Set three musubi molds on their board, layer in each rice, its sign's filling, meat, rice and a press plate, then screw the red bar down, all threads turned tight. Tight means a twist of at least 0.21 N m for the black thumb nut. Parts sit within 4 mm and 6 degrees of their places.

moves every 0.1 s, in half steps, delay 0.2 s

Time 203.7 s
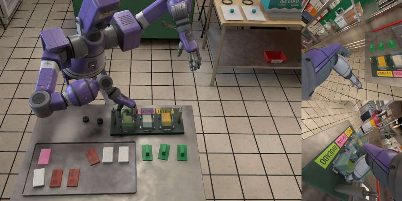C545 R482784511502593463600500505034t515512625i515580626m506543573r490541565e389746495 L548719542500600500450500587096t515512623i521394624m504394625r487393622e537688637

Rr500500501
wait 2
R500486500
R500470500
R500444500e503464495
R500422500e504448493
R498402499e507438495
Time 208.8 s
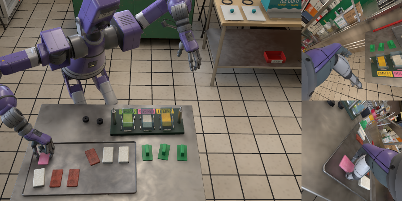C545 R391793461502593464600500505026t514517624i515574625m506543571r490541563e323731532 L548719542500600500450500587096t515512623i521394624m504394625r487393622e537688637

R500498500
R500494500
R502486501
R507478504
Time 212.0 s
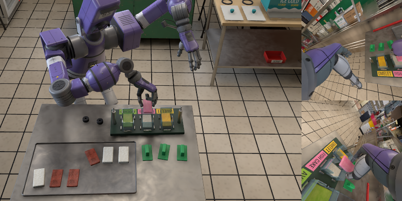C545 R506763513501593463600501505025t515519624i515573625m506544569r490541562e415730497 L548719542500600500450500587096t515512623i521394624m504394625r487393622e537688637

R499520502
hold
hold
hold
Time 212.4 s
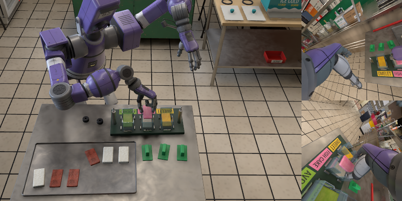C545 R506771513502593463600500505025t515519624i515573625m506544569r490541562e414735497 L548719542500600500450500587096t515512623i521394624m504394625r487393622e537688637

hold
R499508497
R500518496
R499532497
R499540497
R498546499
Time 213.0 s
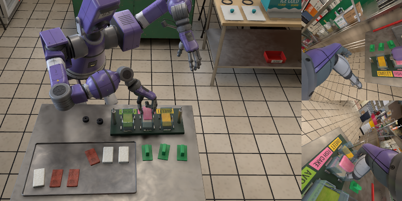C545 R506773512502593463600500505025t515519624i515573625m506544569r490541562e413736497 L548719542500600500450500587096t515512623i521394624m504394625r487393622e537688637

R500544500
R500534500
R500526500t500502500i500498500
R500514500t500501500i500499500
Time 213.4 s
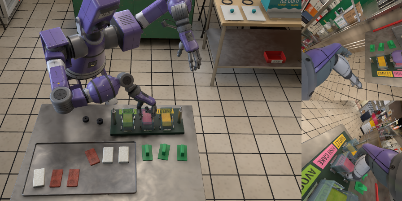C545 R506782512502593463600500505025t515519624i515573625m506544569r490541562e412742497 L548719542500600500450500587096t515512623i521394624m504394625r487393622e537688637

Rt500499500i500501500
Rt500499500i500501500
R500498500t500498500i500502500
Rt500497500i500503500
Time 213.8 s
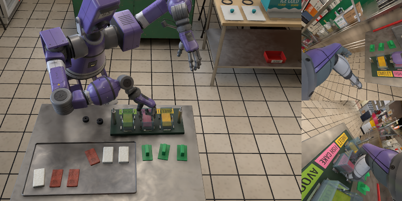C545 R506784512502593463600500505026t515518624i515574625m506544569r490541562e412744497 L548719542500600500450500587096t515512623i521394624m504394625r487393622e537688637

Rt500495500i500505500m500500501r500500501
Rt500497500i500505500m500500503r500500502
Rt500498500m500499504r500500503
Rr500500503
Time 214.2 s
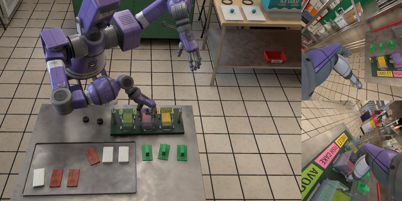C545 R506784512502593463600500505032t515514624i515578625m506544569r490541562e412744497 L548719542500600500450500587096t515512623i521394624m504394625r487393622e537688637

Ri500501500m500500502
hold
Rm500500501
hold
Rr500500501
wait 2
R500486500
R500472500
R499446502e506460496
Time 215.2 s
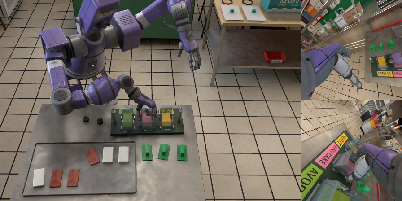C545 R506784512502593463600500505034t515513624i515581625m506543574r490541566e412744497 L548719542500600500450500587096t515512623i521394624m504394625r487393622e537688637

R500422500
R495404496
R486400487
R464422465
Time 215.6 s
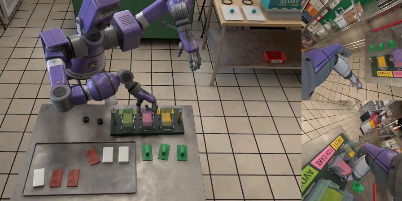C545 R505776512502593463600500505034t515513624i515581625m506543574r490541566e413737497 L548719542500600500450500587096t515512623i521394624m504394625r487393622e537689637

R442450441
R427486426
R423512425e405510489
R422524422
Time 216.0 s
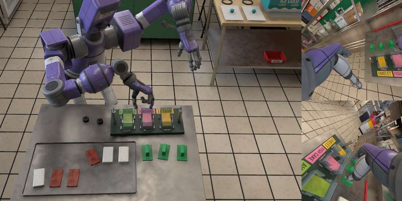C545 R501759507502593463600500505034t515513624i515581625m506543574r490541566e406729495 L548719542500600500450500587096t515512623i521394624m504394625r487393622e537688637

R422524422500502500500
R422526422
R422524424
R422524422
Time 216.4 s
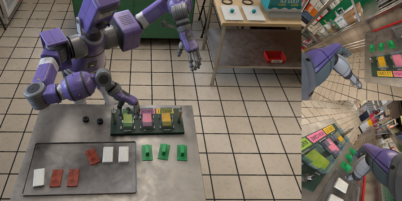C545 R483761490502593463600500505034t515513624i515581625m506543574r490541566e387733494 L548719542500600500450500587096t515512623i521394624m504394625r487393622e537688637

R424524423
R422524422e433504518
R423524425
R423524425
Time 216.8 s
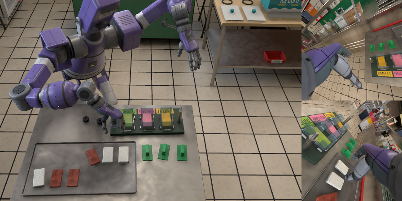C545 R467766474502593463600500505034t515513624i515581625m506543574r490541566e370737496 L548719542500600500450500587096t515512623i521394624m504394625r487393622e537688637

R422524422
R424524423
R424524423
R422526424
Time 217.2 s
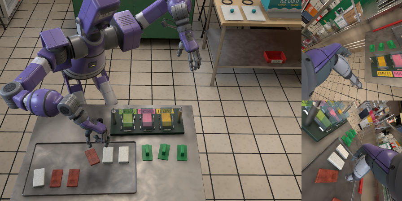C545 R451771458502593463600500505034t515513624i515581625m506543574r490541566e359738500 L548719542500600500450500587096t515512623i521394624m504394625r487393622e537689637

R425524426e485500508
R431528431
R445532444
R465534467
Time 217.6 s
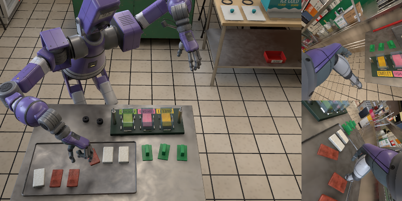C545 R435776442502593463600500505034t515513624i515581625m506543574r490541566e355740503 L548719542500600500450500587096t515512623i521394624m504394625r487393622e537689637

R485530486
R496518498
hold
R502500501
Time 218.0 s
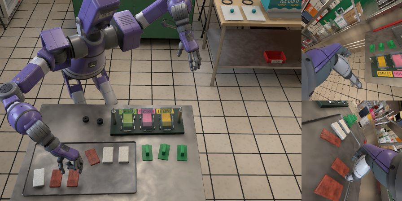C545 R427782434502593463600500505034t515513624i515581625m506543574r490541566e354741503 L548719542500600500450500587096t515512623i521394624m504394625r487393622e537688637

hold
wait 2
R500508500500502500500
R502520501
R501534503
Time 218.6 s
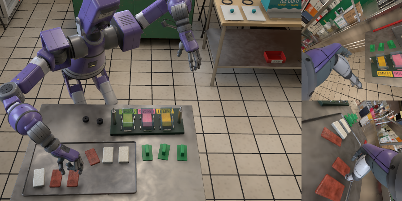C545 R427783434502593463600500505034t515513624i515581625m506543574r490541566e354742503 L548719542500600500450500587096t515512623i521394624m504394625r487393622e537688637

R501542503502500501500t501503500i500497500
R500536500t501505500i500495500
R500528500t500505500
R500514500t500504500i500495500
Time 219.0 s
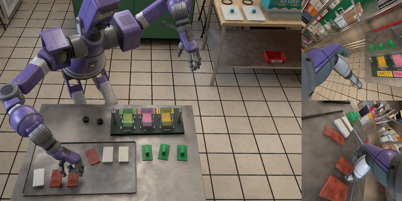C545 R427789435501593463600500504034t515513624i515580625m506543574r490541566e354744504 L548719542500600500450500587096t515512623i521394624m504394625r487393622e537688637

Rt500499500i500496500
R500502500t500501500i500499500
Rt501503500i501497500m500500498r500500498
R498500499t501505500m500500497r500500497
